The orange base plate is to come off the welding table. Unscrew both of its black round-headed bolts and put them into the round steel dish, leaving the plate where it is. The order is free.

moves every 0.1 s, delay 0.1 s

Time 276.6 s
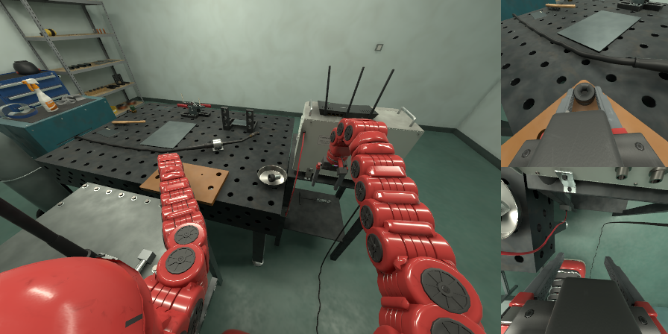C541 R579634373500600500597500475080e574565324 L384648433452557567581500559039e439604342

R501498496e500504500 L501497498500517500500e480507488
L500497498500527500500e463514480
R500499499 L499498500500534500500
L501496502501538500500
L503498500501538499500
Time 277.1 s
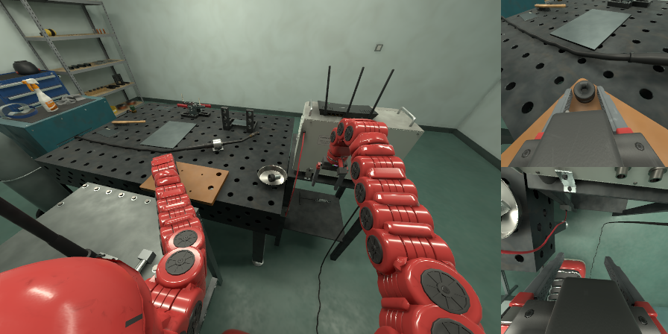C541 R579634373500600500597500475080e574566324 L384648433464557574590500544048e432608338

L505495499502533499482
R501500498 L503493499502520499500
L502493499502504500500
R500500498 L502496499500487500500
L501497499500474500500
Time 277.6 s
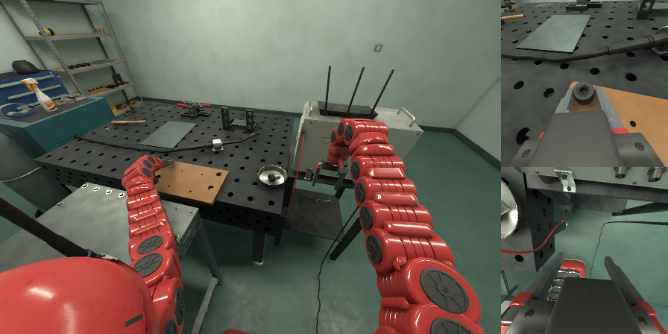C541 R579634373500600500597500475080e575566324 L385648433493557582600500509039e415611333

L499496498500466500500
L498497497501464500500e565473526
L499497497501466500500e559467528
R499500500 L501497497500471500500
L502496496500480500510
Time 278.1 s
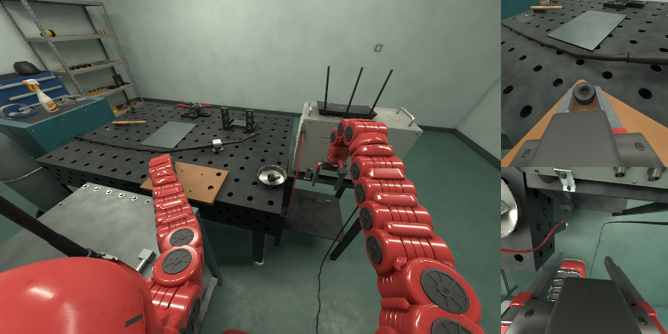C541 R579634374500600500597500475080e573566324 L384648434460557572587500549039e434606341

L502497496500495499509e507502503
R500497496 L502497497500510499500e488507494
L502497498500523500500e471512483
L500497499500530501500
L501498501501536500500
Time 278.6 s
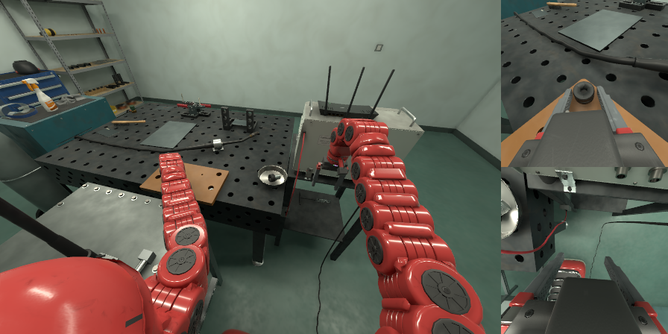C541 R579634373500600500597500475080e574566324 L385648433456557569584500554048e438606341

L502497501501538500500
L504497500501536499500
L504494499502528499482
L503493499502512500500
L502495498501495500500
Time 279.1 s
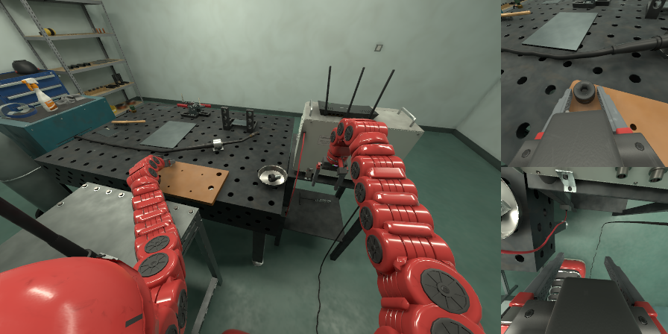C541 R579634373500600500597500475080e575566324 L385648433490558581599500513048e417611334

R501499498 L502498498500480500500
R500499498 L500497498500469500500e556493515
L498497498500465500500e564476524
L498498497500464500500e564466530
L501498496500468500500e553471526
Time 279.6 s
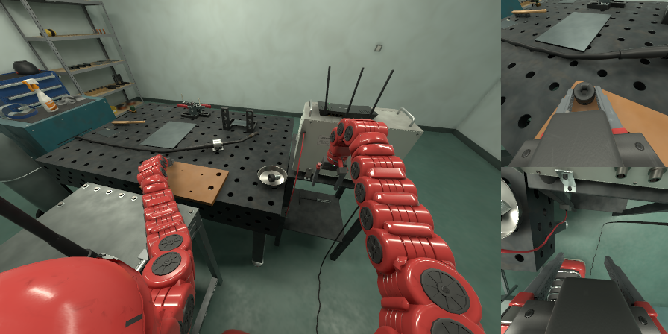C541 R579634374500600500597500475080e574566325 L384648434471557577594500535040e427610338

L502497495500474500510e536489518
L502497495500488500509e516499509
L502498496500502500500e500502499
L502496498500517500500e481507488
R501499497 L501498499500527500500e463515480
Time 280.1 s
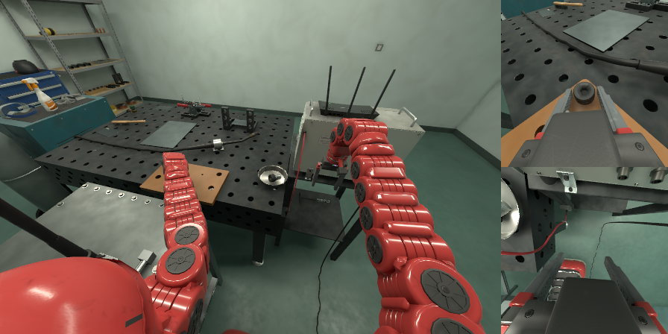C541 R579634373500600500597500475080e574566324 L385648433450557565579500561048e441604343

L501499500500534500500
L501497501501538500500
R499499498 L503498499501537499500
L504496499502533499500
L503492500502524500500
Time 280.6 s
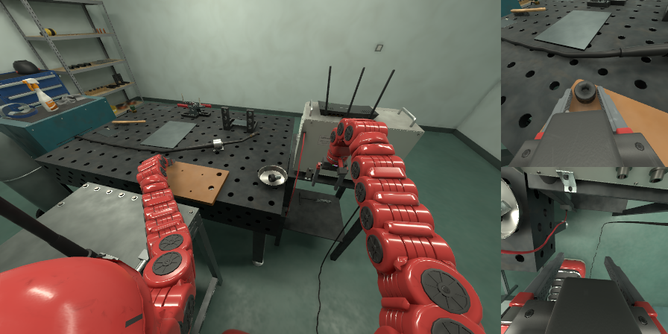C541 R579634373500600500597500475080e574565324 L385649433480558579597500525048e423612335

L503493499502515500500
R501499498
hold
hold
hold
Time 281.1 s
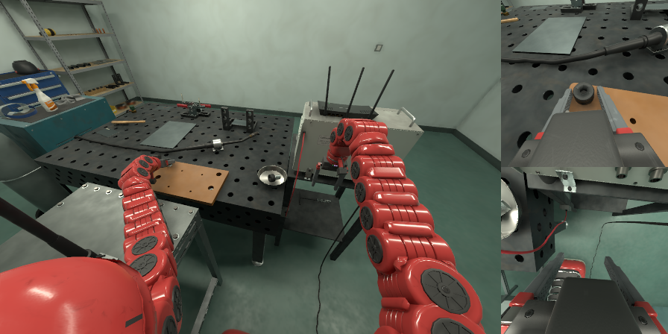C541 R579634373500600500597500475080e574566324 L385647433497556583600500503048e412610333

R500499498
L501498499500500500482
L501499499500496500500
L500499499499489500500
L500500499499480500500
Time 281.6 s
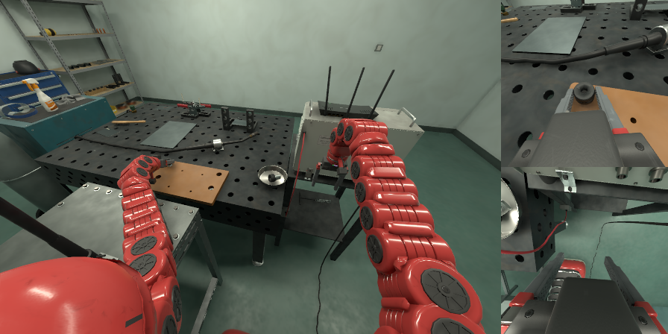C541 R579634373500600500597500475080e574566324 L385647433497556582600500504039e412610333

R501499497 L500499500499471500500
L499499500500466500500
L498499499500464500500e566471527
L500499498500467500500e559466528
L501499498500471500500
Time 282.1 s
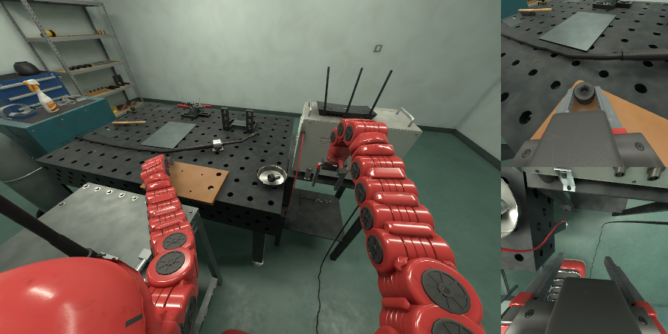C541 R579634374500600500597500475080e574566325 L384648434468557575592500540039e429609339

L502498497500479500510
L502498497499493500500e508503506
R499498497 L501497498500508500500
L501496498500522500500e474509483
L500498499500530500500e457517477
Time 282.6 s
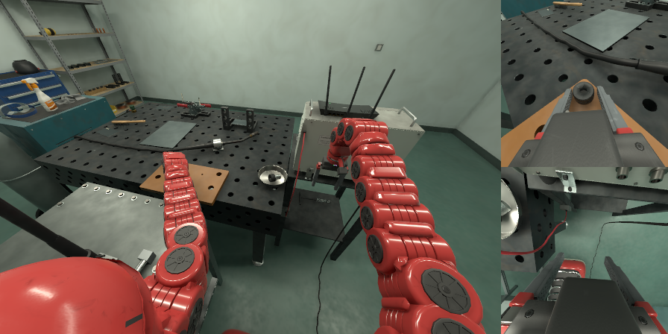C541 R579634373500600500597500475080e574565323 L385647433450557565580500560049e441605343

R500499498 L500496501501536500500
L502497501501538499500
L504498500502536499500
R500499498 L504496499502529499481
L502492499502514500500
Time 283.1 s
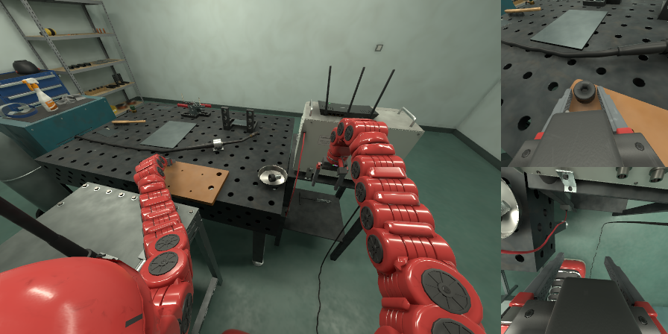C541 R579634373500600500597500475080e575565324 L385649433483558579598500521049e421611335

R501499498 L501494498501497500500
L502496499500481500500
R501499497 L500495498501470500500e554494515
L498495498501465500500e564476523
R501500498 L499495498501464500500e565465528
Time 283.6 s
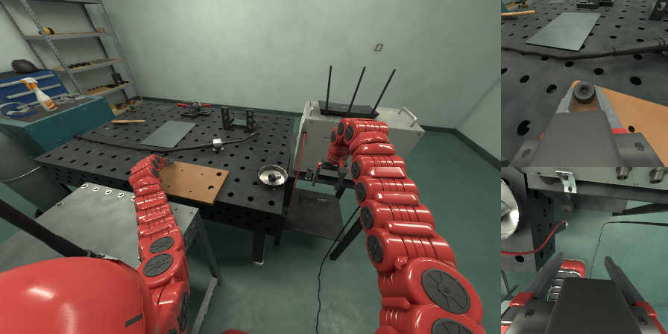C541 R579634373500600500597500475080e575565324 L385648433480558579597500524039e422612334

L501495496500468500500e552473524
R499500500 L502495496500474500510e535489519
R498497497 L502495496500485500509e517500510
L502495497500500500500
L502496497500514500500
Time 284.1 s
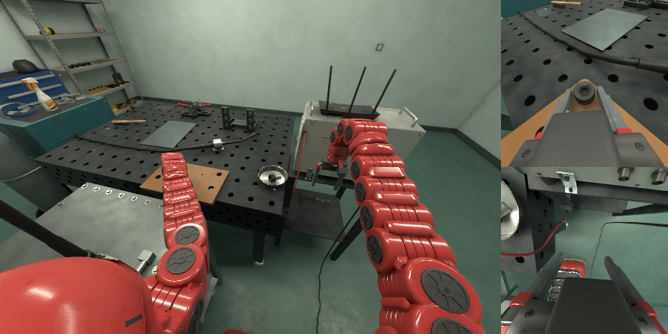C541 R579634373500600500597500475080e574565323 L385648433450557565579500561050e441604342

R501500498 L501499499500526500500e469509482
L500499500500533500500e451519476
L499498501501537500500
L502496500502537500500
L504496499502534499500
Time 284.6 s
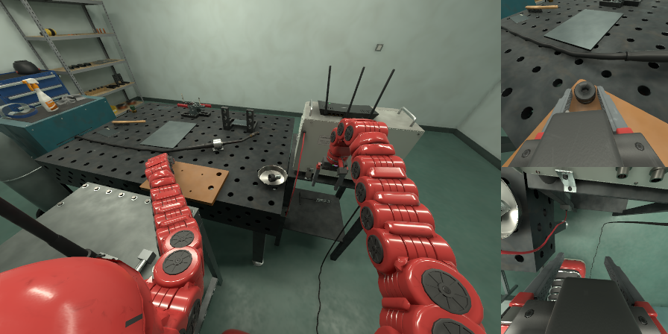C541 R579634373500600500597500475080e574565324 L384648433470558576593501536048e429608337

R501499498 L504495498502523499482
L502493499502507499500
R500499498 L502497499500490500500
L501499499500476500500
L499498498500468500500
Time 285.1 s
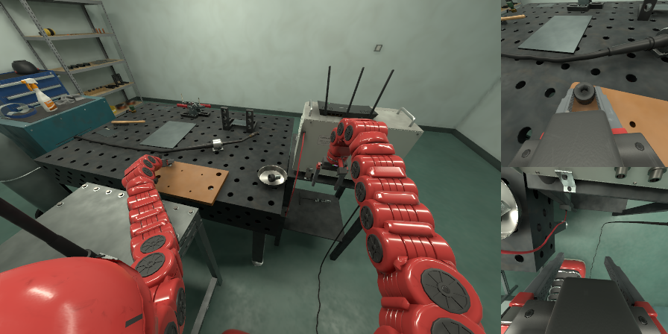C541 R579634374500600500597500475080e574565324 L385647433490557582599500512039e417611333

L498498498500465500500e563474524
L499499497500466500500e559467528
R499500500 L501498497500470500500e547476525
L502498496499477500510
L502498496499491500509
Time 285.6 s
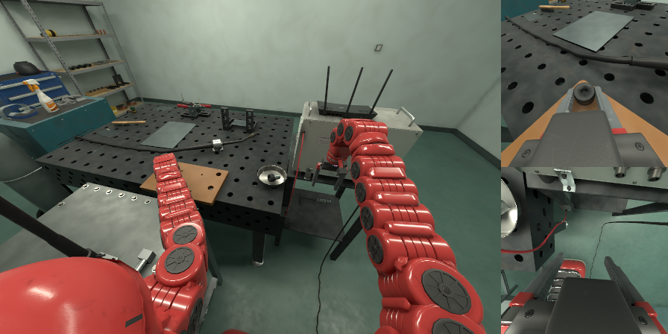C541 R579634373500600500597500475080e573566324 L383648434455557569584500554039e437603342

L502498498500505500500e495503499
R502498496 L500496497500519500500e478504487
L501497499500528500500e464511479
L500499500501535500500
R499499499 L501497501501538500500
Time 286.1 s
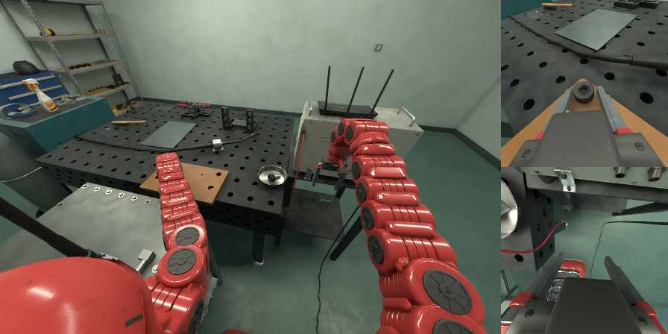C541 R579634373500600500597500475080e574565324 L385648433459558571587501550048e436605340

L504497500501537499500
L505496499502532499500
R501499497 L504495498502522499500
hold
L502497498
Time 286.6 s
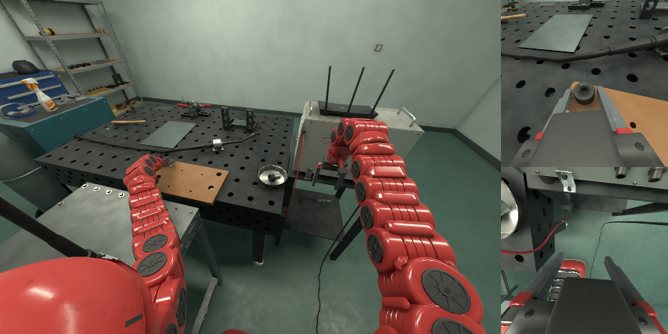C541 R579634373500600500597500475080e575565324 L385647433493557582600500509048e415610334

R500499498
L500498498500501500500
hold
R501499498
hold
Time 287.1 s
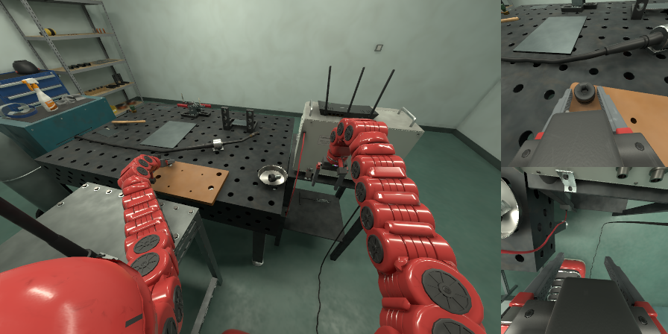C541 R579634373500600500597500475080e574565324 L385647433497557582600500504048e412609333

hold
L501499499500493499482
L500499499500486499500
L500499499500476500500
L500499499500468500500e560491516
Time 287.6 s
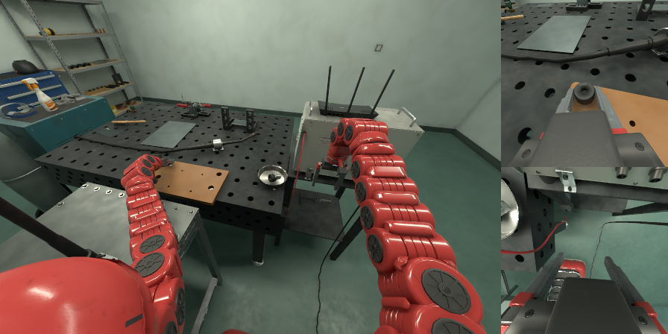C541 R579634373500600500597500475080e575565324 L385647433491557582599500512040e415610333

R501499497 L499499499500465500500e565477524
L499499498500465500500e563466528
L501499497500470500500e549476523
L502499497499474500500
R498498498 L502498497499485500510
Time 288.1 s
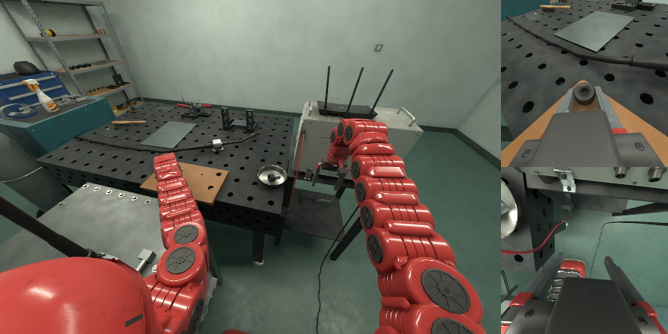C541 R579634374500600500597500475080e574565324 L384647433455557569584500554039e437603341

L502499497500498500509e504499503
L503499498500513500500e489501492
R501500499 L502498499500524500500
R500499499 L499496500500531500500e453520476
L499497499501536500500e438525477
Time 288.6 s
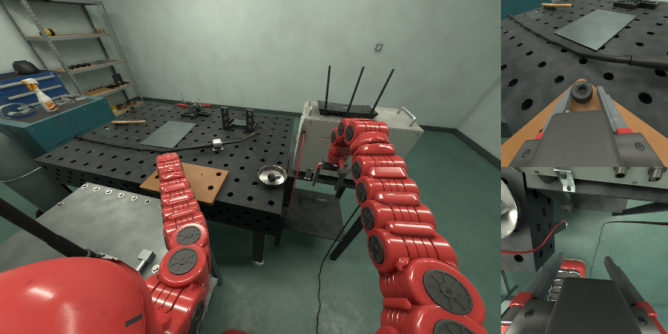C541 R579634373500600500597500475080e574565323 L385647433459557571587500550048e438604341

L502498500501538499500
R500499498 L504498499501535499500
L504496499502526499482
L502495498502510500500
L501498497501493500500
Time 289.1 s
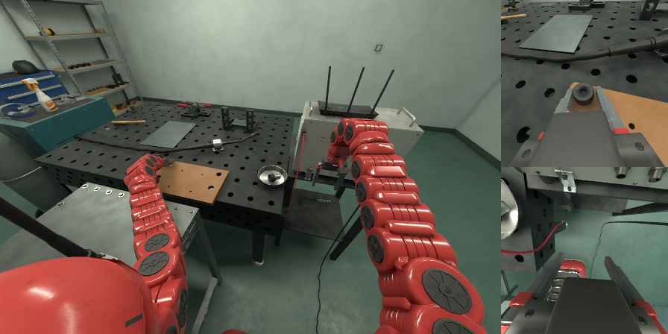C541 R579634373500600500597500475080e574565324 L385647433492557582600500510039e417610334

R501499497 L502498498500478499500
R501499496 L500498498500469500500
L499497497500465500500e562479523
R500500499 L500498496500465500500e561470526
L502498496500469500500e548480522
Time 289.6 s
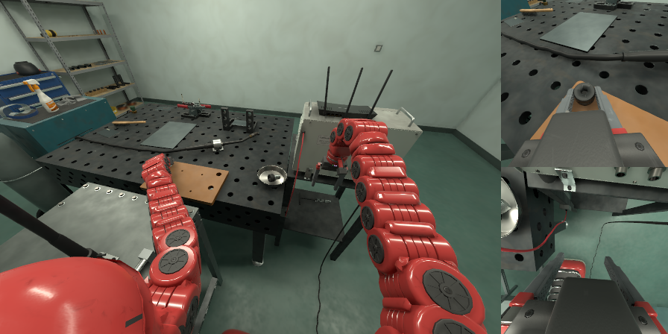C541 R579634374500600500597500475080e574565325 L384647435467557575591500541039e428608339

Re499503502 L502498496499475500510e531492518
R499498498 L502498496499488500509e513503507
L502496498500503500500
L500496497500517500500
L501498498500527500500e468507481
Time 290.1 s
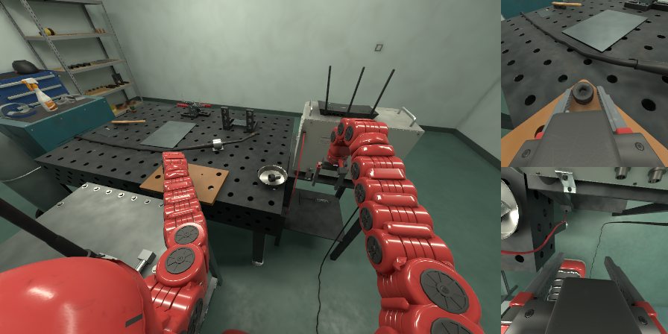C541 R579634373500600500597500475080e574566324 L385647433451557566581500559048e441604343

L499498499501533500500
R499499498 L500498501501537500500
L503497501502537499500
R500499498 L504497499502533499482
L504496498502520499500
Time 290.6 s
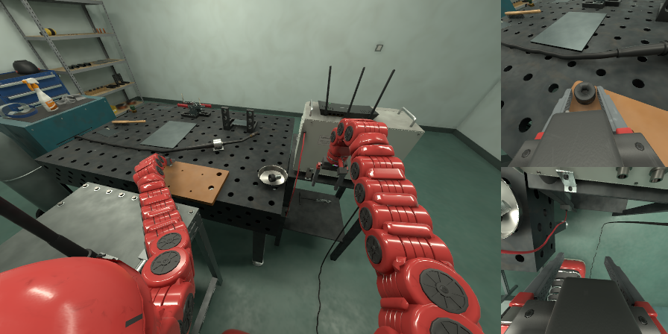C541 R579634373500600500597500475080e574566324 L385648434483558580598500520048e423610335

R501499498 L502495498501504500500
R501499498 L502496498500487500500
R502499497 L501495499500473500500e551492512
R501499496 L499495498501466500500e563480521
L498495497501465500500e564467526
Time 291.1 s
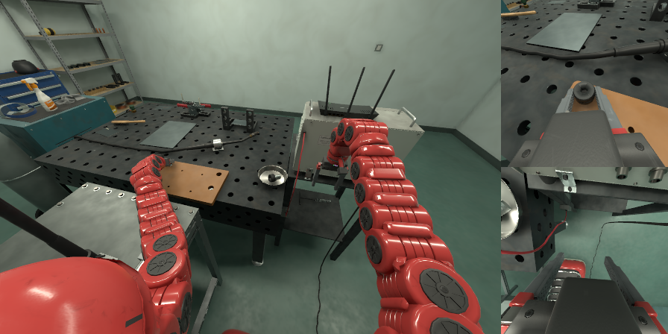C541 R579634373500600500597500475080e574566324 L385648434479558579597500526039e421611334

L501496497501468500500e554472524
L502495496500472500500e539488519
L502495496500479500510
L502495497500492500509
R502497496 L503496498501507500500
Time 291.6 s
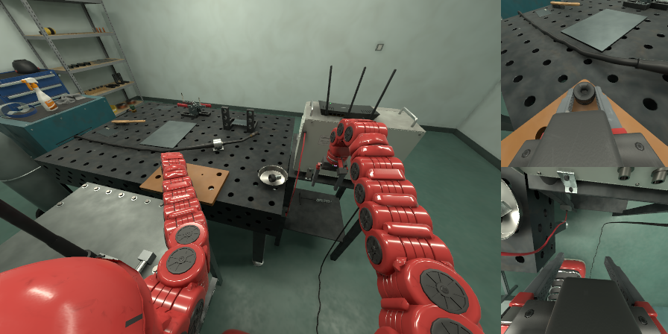C541 R579634373500600500597500475080e575566323 L385648432450557565579500561039e441603342

L502497497500520500500e480499489
L500497499500528500500e464510480
R498499499 L499497500500534500500e445524478
L502497501501538500500
L504498500501536500500
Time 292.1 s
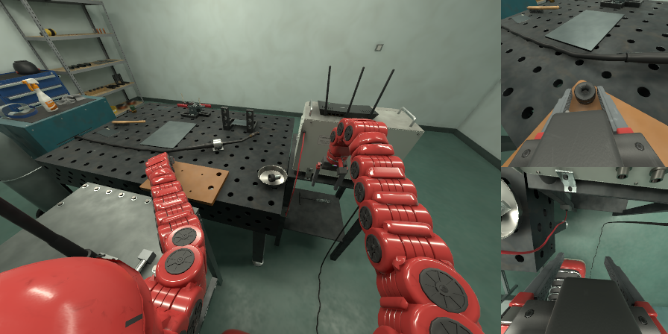C541 R579634373500600500597500475080e574566324 L384647433469558576593500537048e433605339

L505497498502532499500
R501500498 L504497498502522499500
hold
R500499498 L503498498
L502498498500503500500
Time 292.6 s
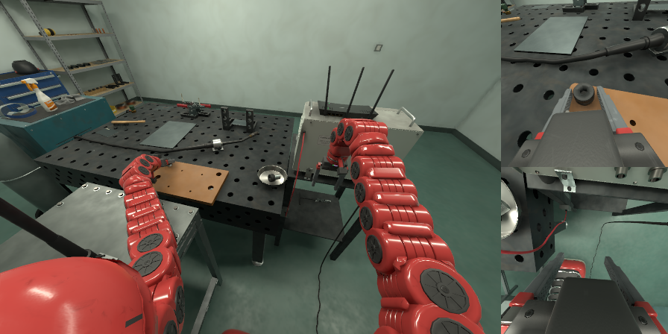C541 R579634373500600500597500475080e574566324 L385647433496557582600500505048e414609334

hold
L501498498500501500500
hold
R501500498 L501498499
L500498499
hold
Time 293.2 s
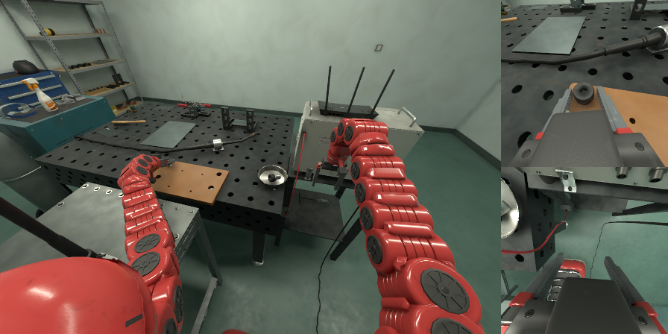C541 R579634373500600500597500475080e574566324 L386647433498557582600500503048e413609333

hold
L500497499
hold
hold
hold
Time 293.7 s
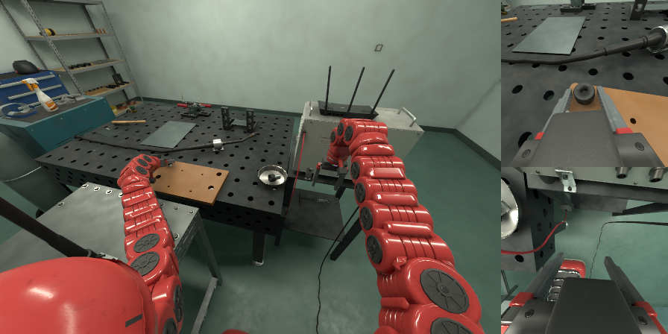C541 R579634373500600500597500475080e574566324 L385647433498557582600500503048e412608333

L500498499500493500482
L500499498500485500500
L500499499500475500500
L500499498500468500500
R501498497 L499499498500465500500e566474524
L499500497500465500500e563463529
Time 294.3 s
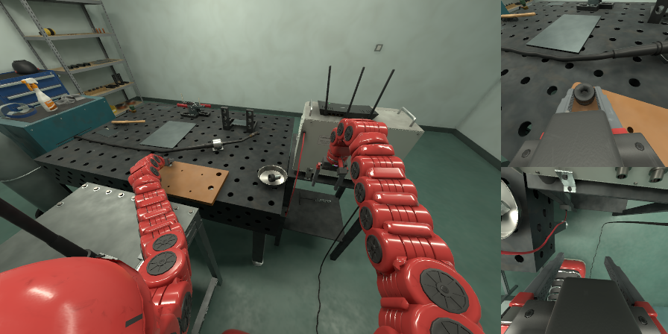C541 R579634373500600500597500475080e574566324 L385647433480557580597500524039e423610335

R499500500 L501499497500469500500e550475525
R498500500 L502499495499474500500
L502499495499484500510
L502499496500498500509e503499503
L502499497501512500500e488502493
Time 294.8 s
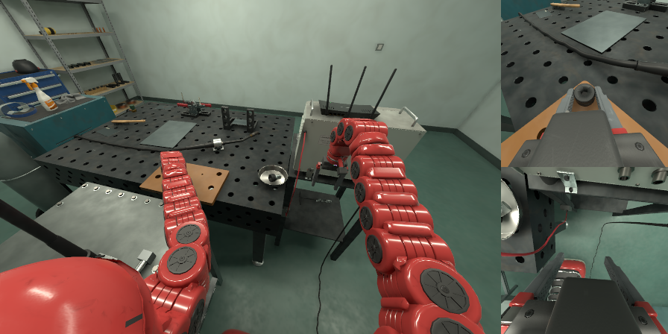C541 R579634373500600500597500475080e575565323 L385646432450557565579500561040e442602342

R501499497 L500498498500522500500
R499500499 L500498499500528500500
L500499500500533500500
L504500500501537500500
R500499498 L505499499501535499500
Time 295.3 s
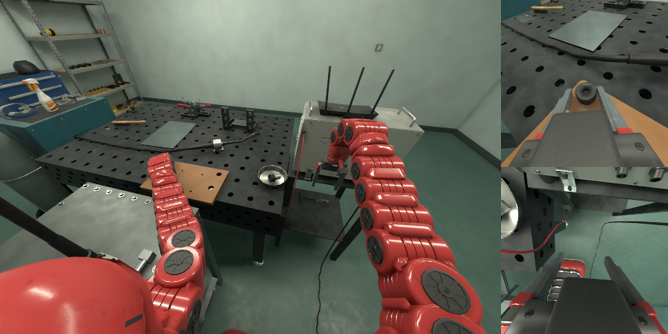C541 R579634373500600500597500475080e574566324 L384647433467558575591501540048e431608337

L505497498502530499482
L503494499502515499500
R501499498 L502496499501499500500
L502498499500482500500
R501499498 L498498498500470500500
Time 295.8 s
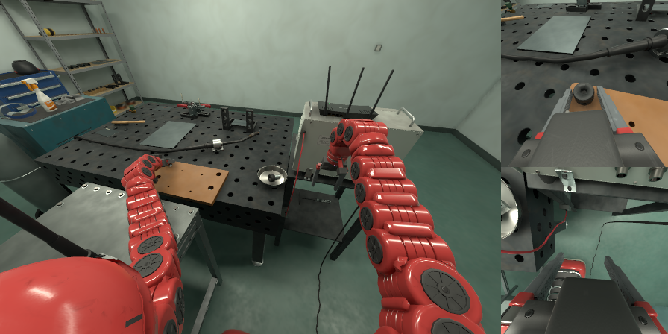C541 R579634373500600500597500475080e575566324 L385647433492557582600500510048e415611333

L498496498500465501500
R500499498 L497496497501464501500e566468528
L500497497500467500500e556466529
L501496496500472500500
R498499499 L502496495500483500510
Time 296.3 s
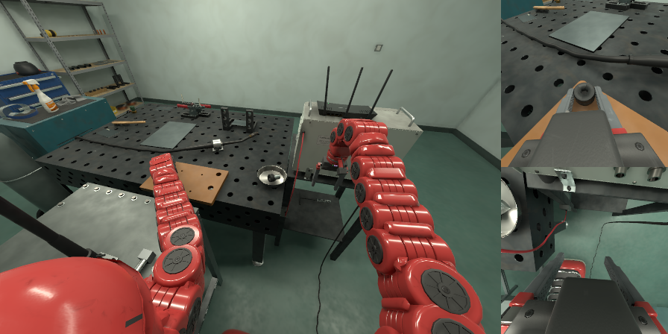C541 R579634374500600500597500475080e573566324 L383647434459557571586500550039e435604342

L502496496500498500509e504503501
L502497497501513500500e487504492
R502499497 L501497498500524500500e470510482
L500499500500532500500e453517477
L501499501500537500500
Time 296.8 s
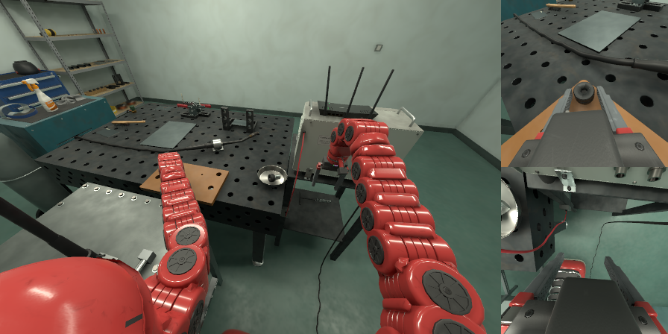C541 R579634373500600500597500475080e574566324 L385647433456557570585500553048e438605341

R499499498 L503497501501538500500
L504497499501534500500
R501499497 L505496498502525499482
L503495499502509499500
R501499498 L502498498501492499500
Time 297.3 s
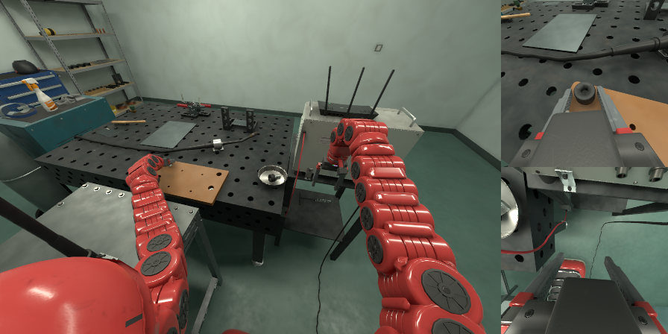C541 R579634373500600500597500475080e575566324 L385647433490557581599501512048e417610334

L501499498500477499500
R501499497 L499499498500468500500
L498499497500465500500e564474525
R499500499 L498499496500465500500e561467528
R499500501 L501499496499470500500e546479523
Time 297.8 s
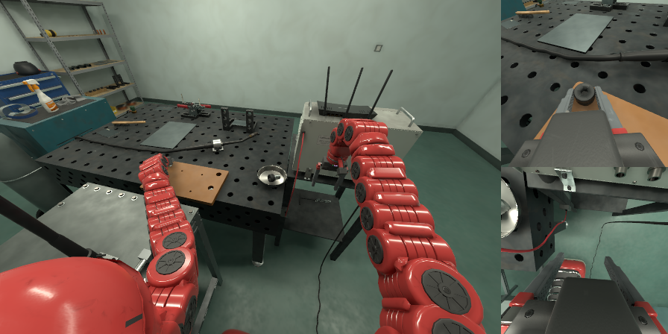C541 R579634374500600500597500475080e574566325 L384647435469556577593500537040e429608339

R498499500 L502499496499476499510
L502499496499489500509
R500497496 L502499497500504500500e498498500
R502498496 L501496497500518500500e480505487
R500499498 L500497499500528500500e461516479
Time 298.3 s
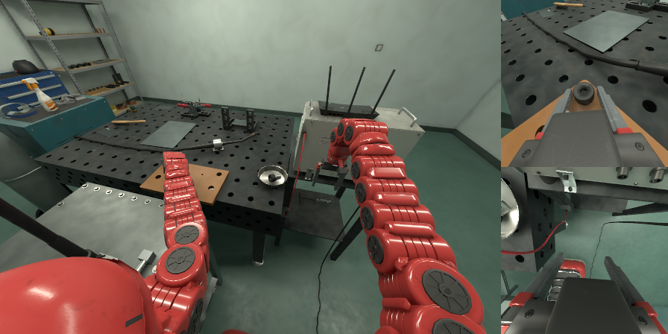C541 R579634373500600500597500475080e574565324 L385647433450557565579500561048e441603343

L500498500500534500500
R499499498 L501499501501538500500
L505498500501537499500
R501499498 L505497499502533499500
L504493499502523499500
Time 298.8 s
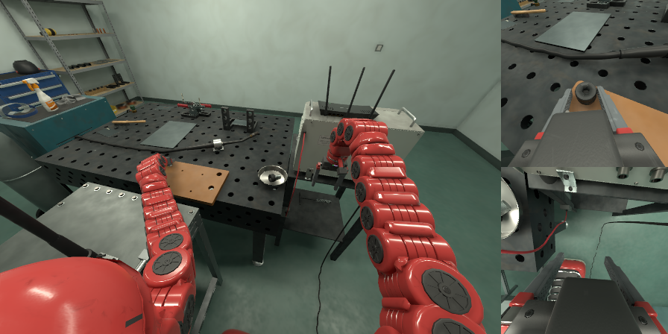C541 R579634373500600500597500475080e575565324 L385648433480558579597501524048e422611335

hold
R500499498 L503496498
L502498498500503500500
L501498498
L501498498
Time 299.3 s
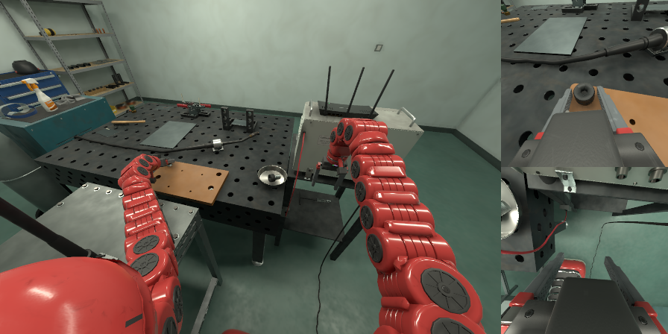C541 R579634374500600500597500475080e574565324 L385646433497557582600500504048e413609333

hold
L501499499500498500482
L500499499500492500500
R500499498 L500500499500483500500
L500500499500474500500
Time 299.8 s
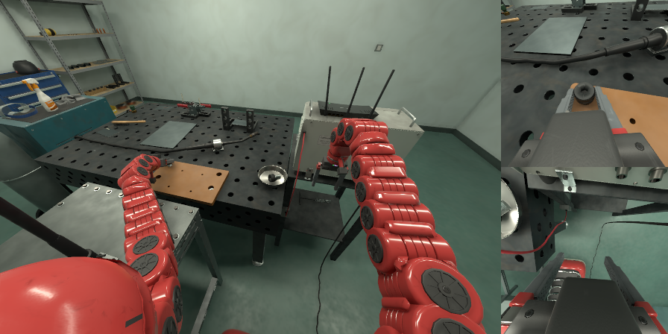C541 R579634373500600500597500475080e574565324 L385646433496557582600500505039e413610333

R500499497 L499499500500467500500
L498499499500465500500
L498500498500465500500e563465529
L500499497500470500500e549473524
R498499500 L501499497500475500510
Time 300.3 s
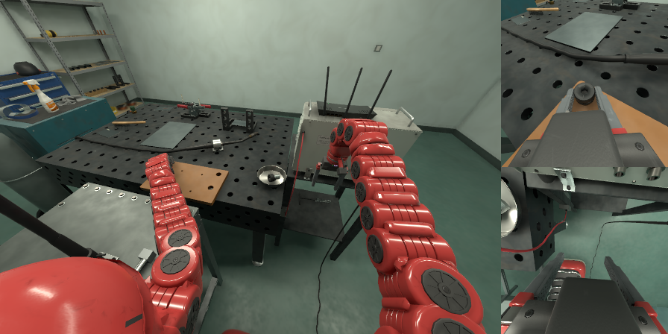C541 R579634374500600500597500475080e573565325 L384647434463557573589500546039e433606341

L501499496499488500509
R499497496 L501499497500502500500e499500500
L501499498500517500500e482501489
L501497498500527500500e466510481
R500500498 L501497500500534500500
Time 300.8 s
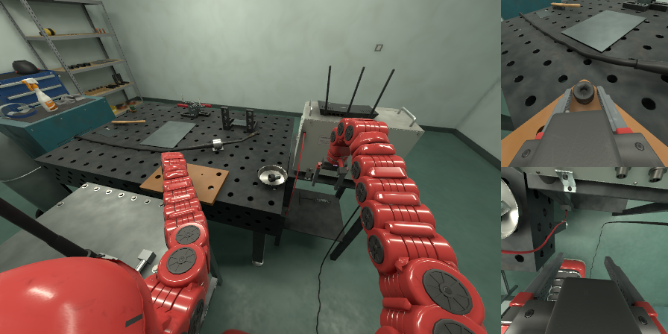C541 R579634373500600500597500475080e574565324 L384647433452557567582500558048e440604342

R500499499 L501498500501538500500
L504496501501538499500
R500499498 L505497500502533499482
L504495499502520499500
L503494499502504500500
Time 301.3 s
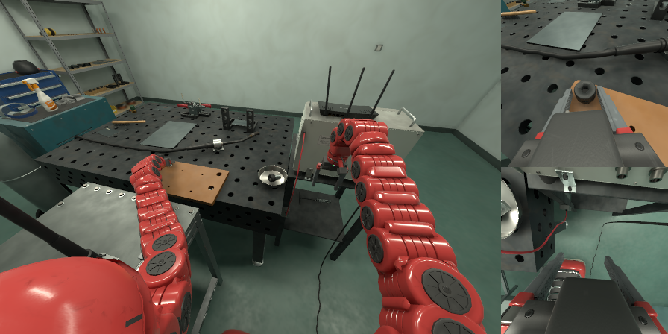C541 R579634373500600500597500475080e575565324 L385648433486558580599500517048e419611334

R501499498 L502497498500487500500
R501499498 L500498498500474500500e549494512
L499497497500467500500e561483520
L498497496500465500500e564469526
L500498496500467500500e556470525
